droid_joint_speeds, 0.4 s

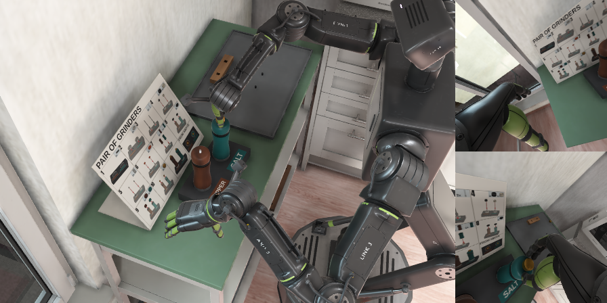R joints 101 -2 -107 71 85 -108 143, 514 -24 993, 0 -1 -100, 27 -96 1, 34, tips 14 22 125, 23 71 126, 7 72 125, -10 41 64, -22 40 57. L joints 32 59 -9 114 56 -90 25, 475 369 1024, 0 0 -100, -100 0 0, 96, tips 15 12 123, 21 -106 124, 4 -106 125, -13 -107 122, -28 -104 102. Torso joints 436. Base. Camera 260 935 2085, 15 -60 -78, -97 -23 0

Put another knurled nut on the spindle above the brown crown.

[0.17, 0.09, -0.03, 0.11, 0.12, 0.00, -0.04, 0.60, 0.000, -0.006, 0.000, 0.000, 0.005, 0.000, 0.000, 0.004, 0.000, 0.000, 0.000, 0.002, 0.000, -0.001, 0.003, 0.00, 0.00, 0.00, 0.00, 0.00, 0.00, 0.00, 0.00, 0.000, 0.000, 0.000, 0.000, 0.000, 0.000, 0.000, 0.000, 0.000, 0.000, 0.000, 0.000, 0.000, 0.000, 0.000, 0.000, 0.000, 0.000, 0.000]
